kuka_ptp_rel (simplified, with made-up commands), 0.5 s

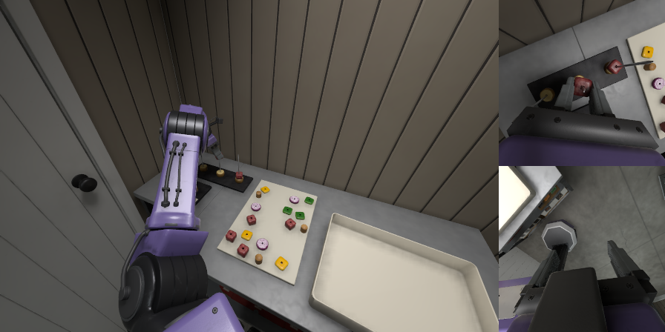R joints 170 75 46 105 42 164 135, 374 -403 356, 0 0 -100, 0 -100 0, 94. L joints 137 46 -52 52 58 -76 119, 411 764 141, 38 -3 -93, -7 -100 0, 31. Torso joints 748. Base. Head 55 36. Camera 100 71 620, 46 66 -59, 82 -58 0

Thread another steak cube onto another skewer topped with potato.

R: PTP_REL {A1 0.04, A2 0.07, A3 -0.05, A4 0.05, A5 -0.05, A6 0.01, A7 -0.01}
L: PTP_REL {A1 -7.89, A2 3.05, A3 4.99, A4 -1.23, A5 2.00, A6 4.53, A7 -4.56}
L: GRIP(28.2)
